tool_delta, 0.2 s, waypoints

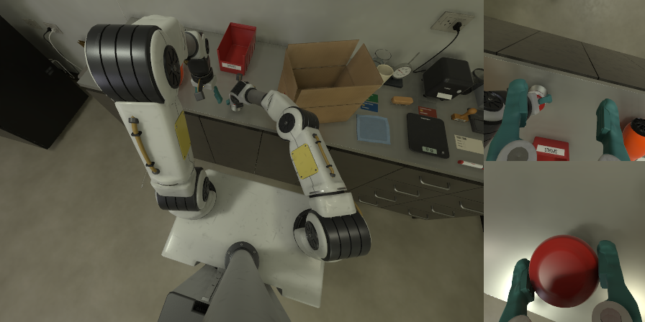R -28 714 615, -13 85 51, 97 1 24, 66. L -122 531 474, 3 100 -1, -96 3 29, 72. Camera 1609, 0 92 38, 100 0 0

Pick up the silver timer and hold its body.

R509501485503503502491 L474503511520492510500
